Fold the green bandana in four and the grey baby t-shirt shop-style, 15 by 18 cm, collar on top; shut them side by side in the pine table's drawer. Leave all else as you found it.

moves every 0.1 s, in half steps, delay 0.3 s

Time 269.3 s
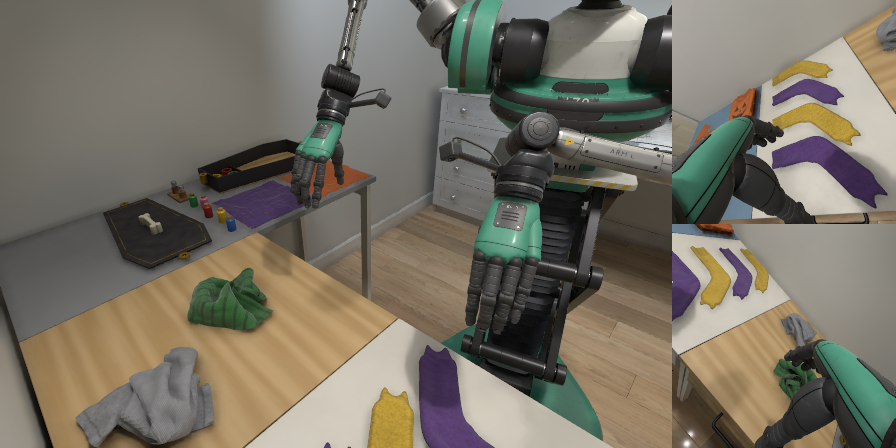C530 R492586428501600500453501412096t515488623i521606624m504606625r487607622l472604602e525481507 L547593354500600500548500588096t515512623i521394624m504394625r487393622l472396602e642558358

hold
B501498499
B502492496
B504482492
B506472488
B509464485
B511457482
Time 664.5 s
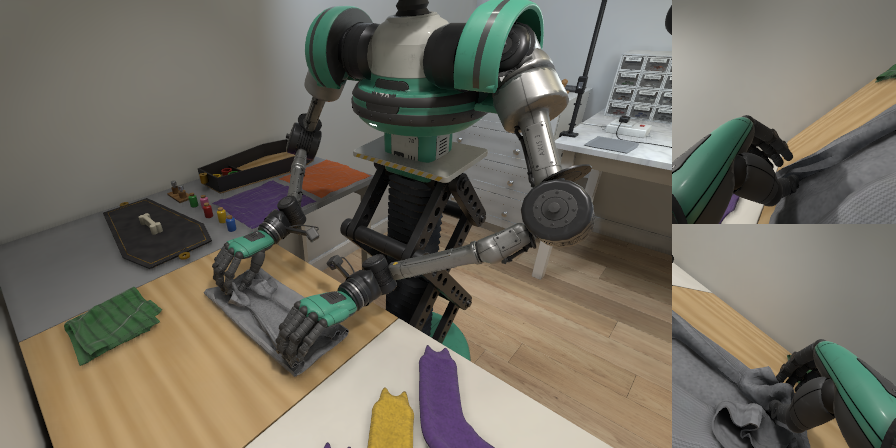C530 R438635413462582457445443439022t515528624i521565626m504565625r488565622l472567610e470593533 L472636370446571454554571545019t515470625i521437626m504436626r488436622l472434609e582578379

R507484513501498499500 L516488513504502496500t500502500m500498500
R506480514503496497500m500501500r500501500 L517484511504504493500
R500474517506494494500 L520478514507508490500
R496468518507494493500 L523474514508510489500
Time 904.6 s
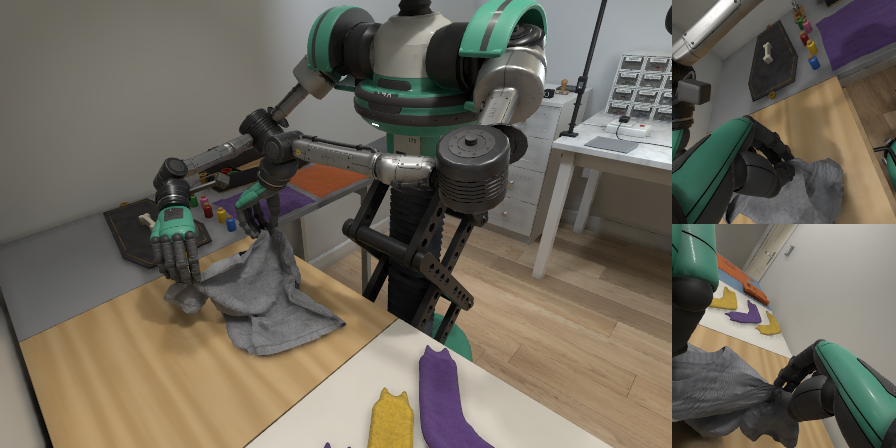C530 R427611393513592462530460414000t516543623i521557626m504555625r488550622l473552609e444576507 L457609429509599495588490454000t516457623i522444626m504446624r488450621l472448609e544554372

L500498500
hold
hold
L500498500
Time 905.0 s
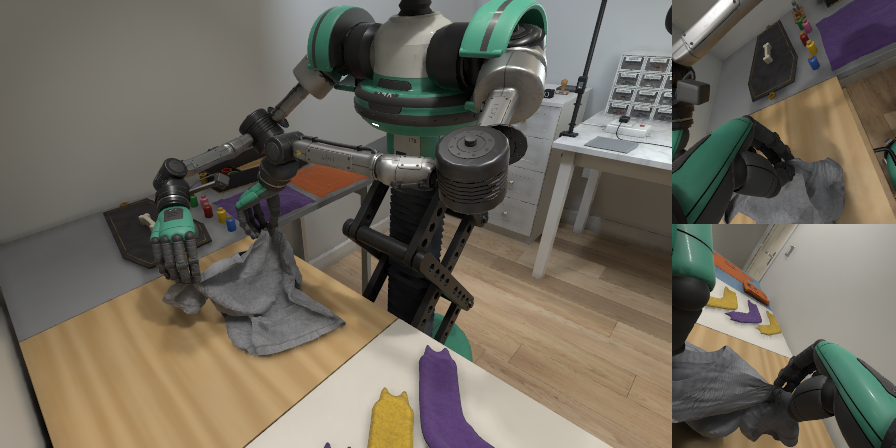C530 R427611393513592462530460414000t516543623i521557626m504555625r488550622l473552609e444576507 L457609429509600495588490454000t516457623i522444626m504446624r488450621l472448609e544555372

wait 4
L501498501
hold
R501494501 L501494499
R503488500 L503486497
R504478496 L508476494501500501500
R507470493 L513466490501500504500
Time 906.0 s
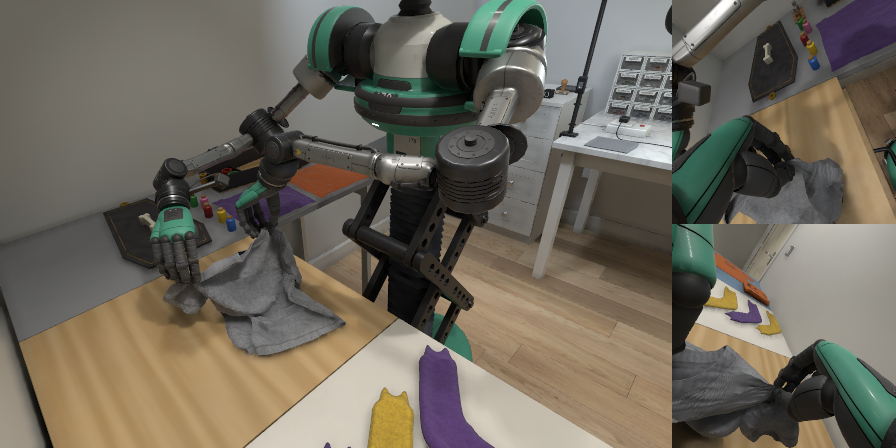C530 R427611393513592462530460414000t516543623i521557626m504555625r488550622l473552609e444576507 L457609429509600495588490454000t516457623i522444626m504446624r488450621l472448609e543555372

R510462490e489486500 L517458486503500506500
R511456489e487484499 L520450483503500506500
R514452486e489486497 L521448481503500506500
R517454486499500499500e491488494 L521448479503500506500
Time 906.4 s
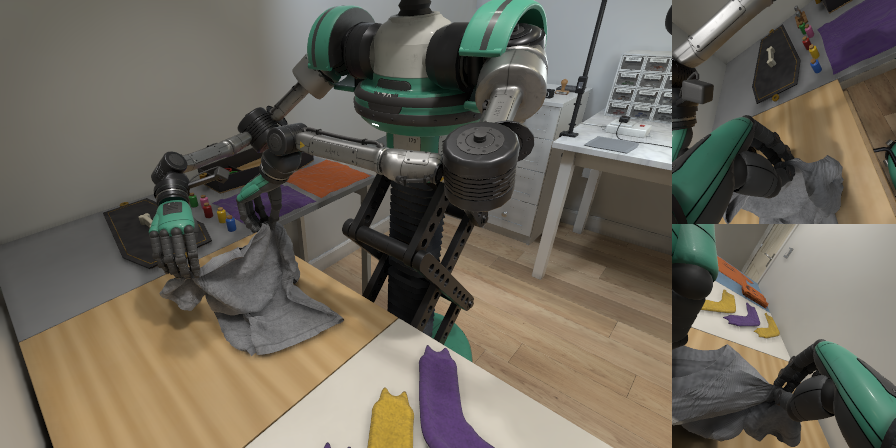C530 R428606392513592462530460414000t516543623i521557626m504555625r488550622l473552609e444576507 L459604428507600496588492454000t516457623i522444626m504446624r488450621l472448609e545553370

R520454483 L525448477504500504500
R520454480 L527448476504500504500
R522452477500502500500 L529448473503500506500
R527452476 L529448470504500507500
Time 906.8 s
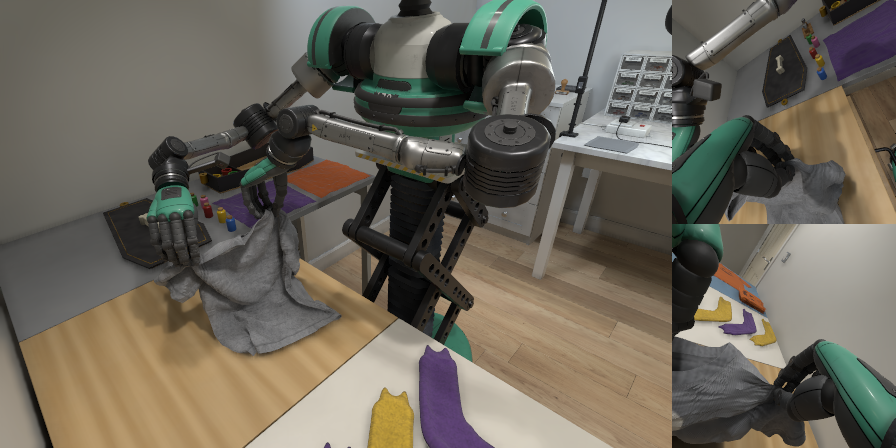C530 R431597389514591462530459414000t516543623i521557626m504555625r488550622l473552609e441573507 L463593424503600498588497453000t516457623i522444626m504446624r488450621l472448609e552550366

R528452474 L532450470504500507500e549476484
R529456473 L532452470503500506500
R531458471500502500500 L534454468503500506500
R531460471 L534458468504500504500
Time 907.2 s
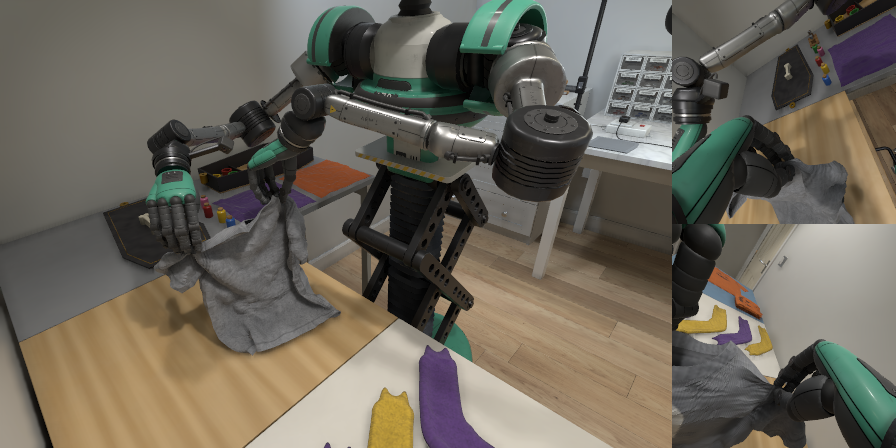C530 R436588385513591462529460413000t516543623i521557626m504555625r488550622l473552609e440570503 L468583418498600501589502454000t516457623i522444626m504446624r488450621l472448609e560546363

R529462470 L535460467504502504500
R531462468 L535460467503502506500
R535464467499502501500 L535462464503502506500
R536462466 L536464463503500506500
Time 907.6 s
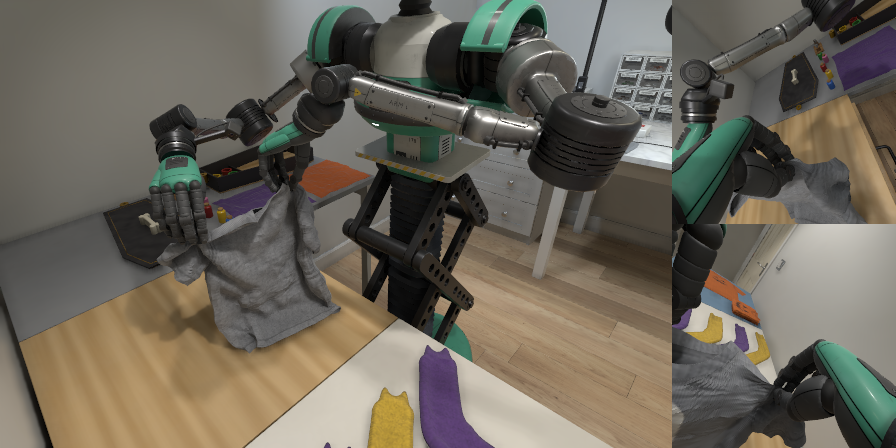C530 R442580379513592462528460413000t516543623i521557626m504555625r488550622l473552609e439568498 L475574412494600503588507454000t516457623i522444626m504446624r488450621l472448609e571542360

R535464464 L539466463504500504500
R535468464 L538470464504502504500
R535474464499502499500 L538476464504502504500
R533482466 L535480464503502506500
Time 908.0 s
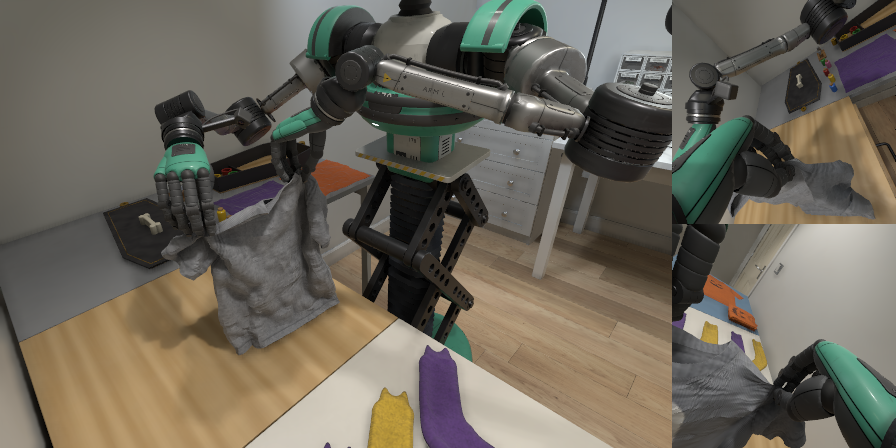C530 R449572372512591461528459413000t516543623i521557626m504555625r488550622l473552609e439565492 L482567405490599505588512453000t516457623i522444626m504446624r488450621l472448609e582539360

R532486467 L535484467
R534488468 L534488468503502503500
R531490468500502500500 L534492468
R531492468 L532492467501500501500
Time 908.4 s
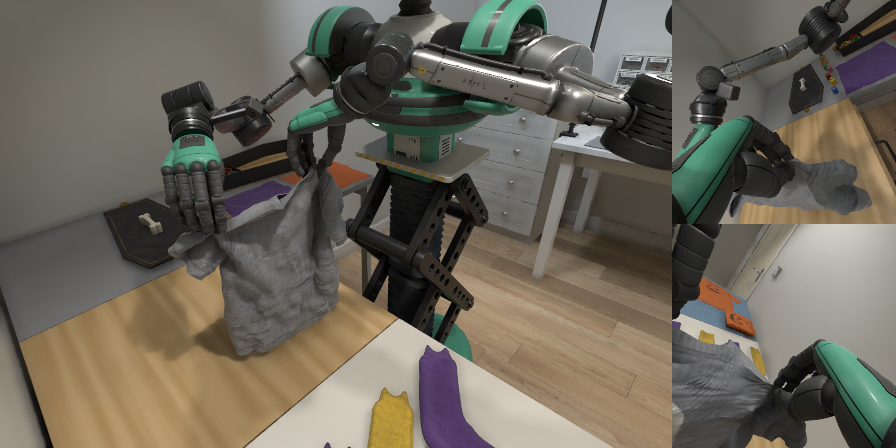C530 R456568365512591461527459413000t516543623i521557626m504555625r488550622l473552609e441563484 L489562397486599508586516452000t516457623i522444626m504446624r488450621l472448609e594537361

R531492468 L531494468501500501500
R531494468 L531494468501502504500
R528494471499502501500 L528496471
R527498476 L525496474
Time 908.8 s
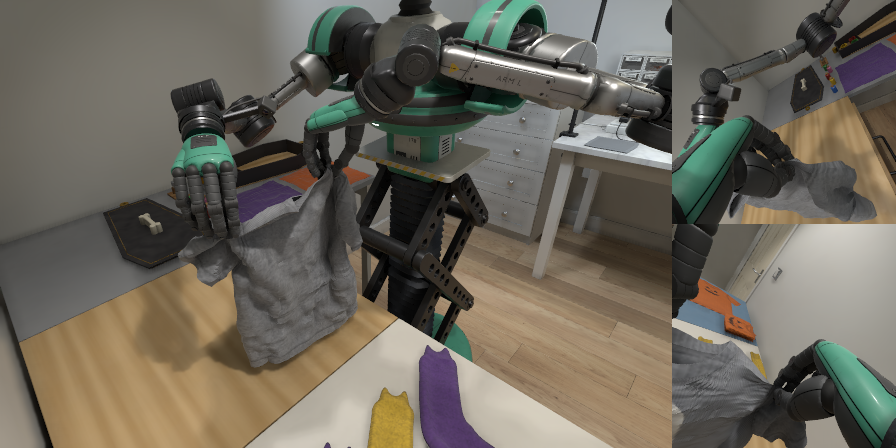C530 R462566359512591461526459412000t516543623i521557626m504555625r488550622l473552609e444562477 L495560391484598509586518452000t516457623i522444626m504446624r488450621l472448609e603535364

R521498481 L518498481501500501500
R513498487 L514498486
R507498493
L504500499
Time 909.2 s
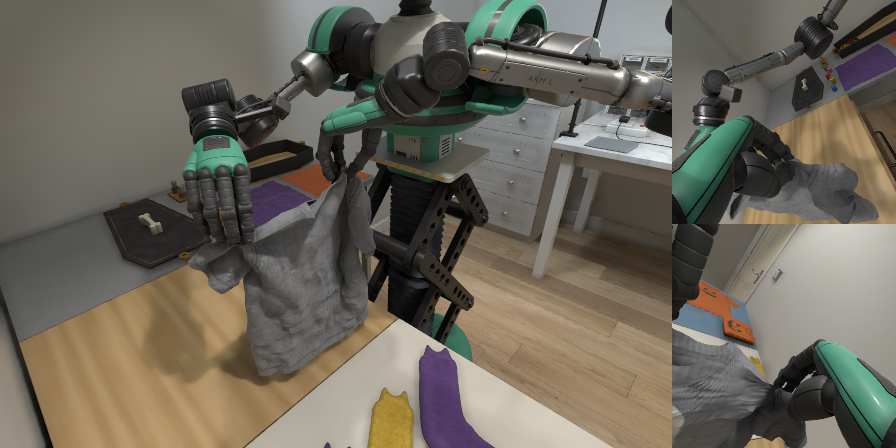C530 R468565353511591461526459412000t516543623i521557626m504555625r488550622l473552609e447560472 L501559385483598510585520452000t516457623i522444626m504446624r488450621l472448609e610533367

L501500501
hold
hold
hold
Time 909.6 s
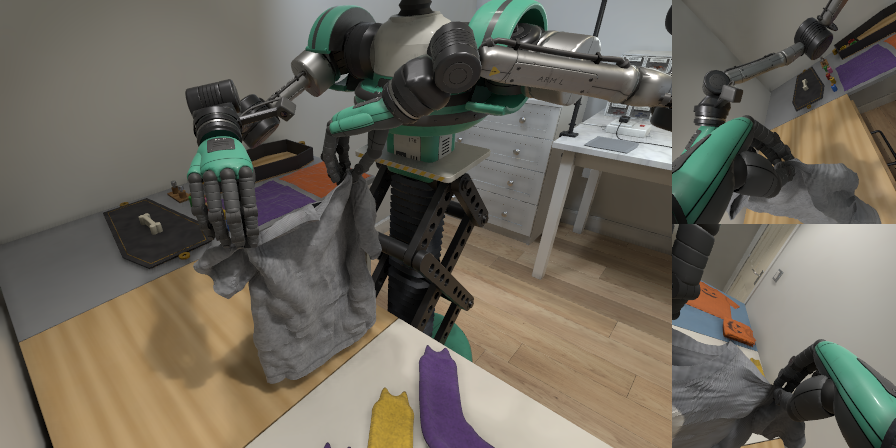C530 R469565352511591461526459412000t516543623i521557626m504555625r488550622l473552609e448560470 L502559384482598510585521452000t516457623i522444626m504446624r488450621l472448609e612533368

hold
hold
hold
hold
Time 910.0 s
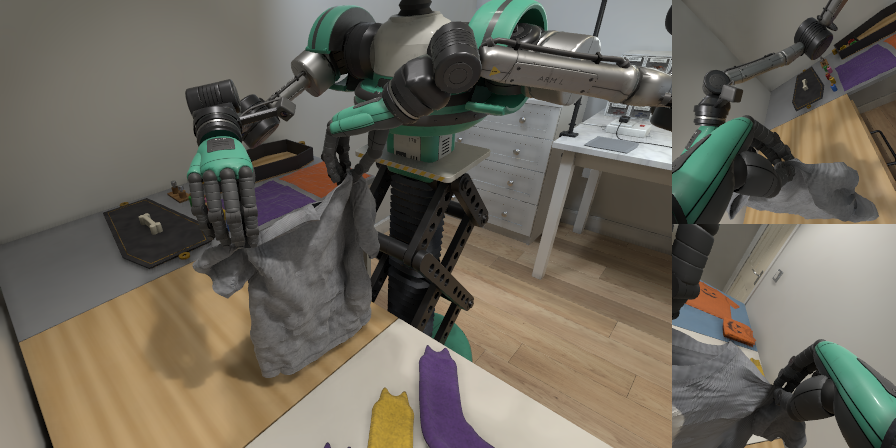C530 R469565352511591461526459412000t516543623i521557626m504555625r488550622l473552609e448560470 L502559384482598510585521452000t516457623i522444626m504446624r488450621l472448609e612532368

hold
hold
hold
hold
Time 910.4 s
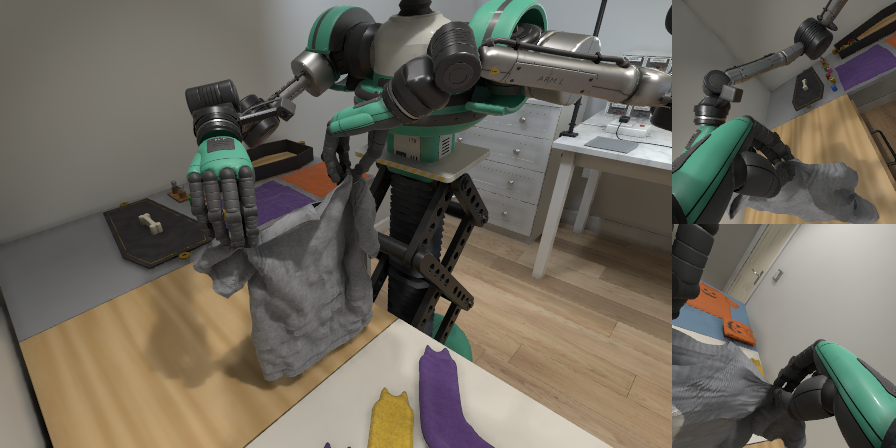C530 R469565352511591461526459412000t516543623i521557626m504555625r488550622l473552609e448560470 L502559384482598510585521452000t516457623i522444626m504446624r488450621l472448609e612532368

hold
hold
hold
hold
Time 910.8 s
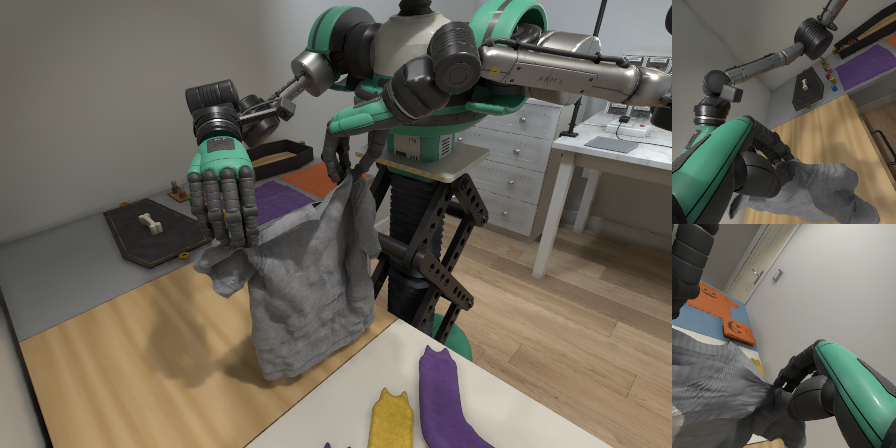C530 R469565352511591461526459412000t516543623i521557626m504555625r488550622l473552609e448560470 L502559384482598510585521452000t516457623i522444626m504446624r488450621l472448609e612532368

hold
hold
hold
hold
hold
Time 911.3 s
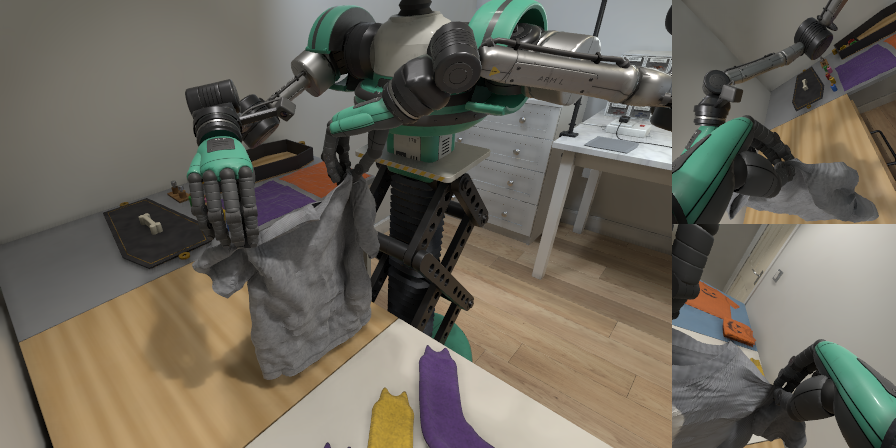C530 R469565352511591461526459412000t516543623i521557626m504555625r488550622l473552609e448560470 L502559384482598510585521452000t516457623i522444626m504446624r488450621l472448609e612532368

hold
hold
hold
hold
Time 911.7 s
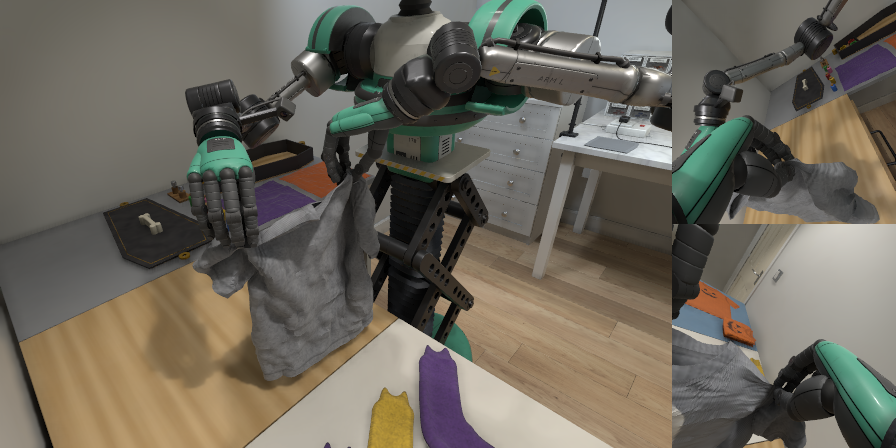C530 R469565352511591461526459412000t516543623i521557626m504555625r488550622l473552609e448560470 L502559384482598510585521452000t516457623i522444626m504446624r488450621l472448609e612532368

R496500501 L497500503
R493502504 L494500506
R489506506500498500500 L490502507
R486508509 L487504510
R482510510500496500500 L485506513
R480512514 L482508516499500499500
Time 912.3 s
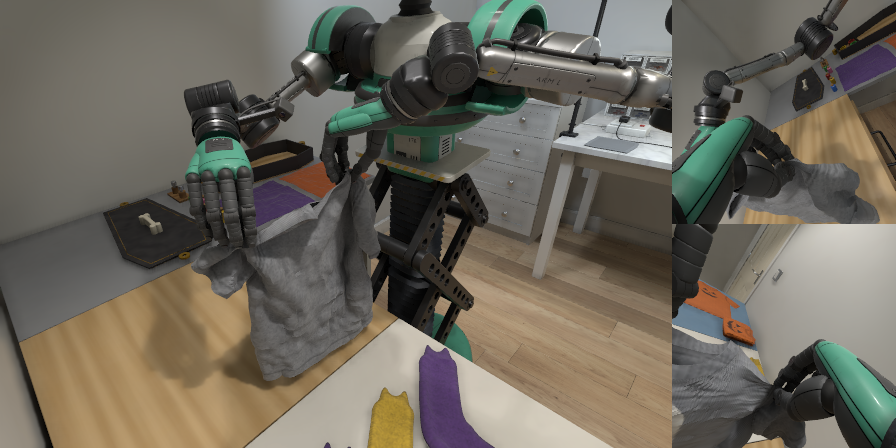C530 R468566352511591461526459412000t516543623i521557626m504555625r488550622l473552609e448560470 L501560385482598510585521452000t516457623i522444626m504446624r488450621l472448609e611533368

R479516516 L480508517e479502490
R479516516500498500500 L479510519499500499500
R480516517 L480510520499500496500
R479516519503498500500 L480514520
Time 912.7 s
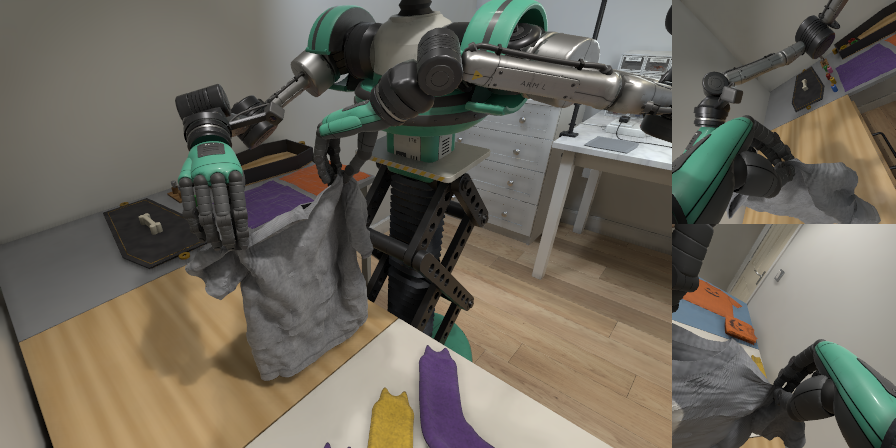C530 R464568355512591461528459413000t516543623i521557626m504555625r488550622l473552609e447561473 L498561387483598510585520452000t516457623i522444626m504446624r488450621l472448609e608534366

R479518521 L479516521497500497500
R479520521 L478518523497500497500
R480522523e488506524 L479518524499500496500
R480520523501500501500 L479518524499500496500
